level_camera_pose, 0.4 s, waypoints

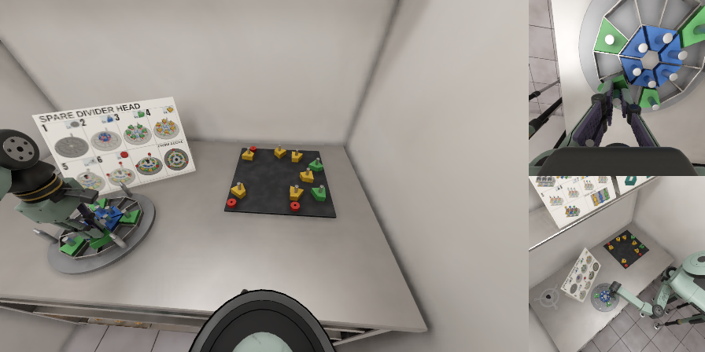R -446 415 240, 0 100 0, -7 0 100, 11. Base. Camera 507, 0 68 73, 100 0 0
R389604310500600500493500600011 B500500500

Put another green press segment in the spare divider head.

R388606310500600501498499600007
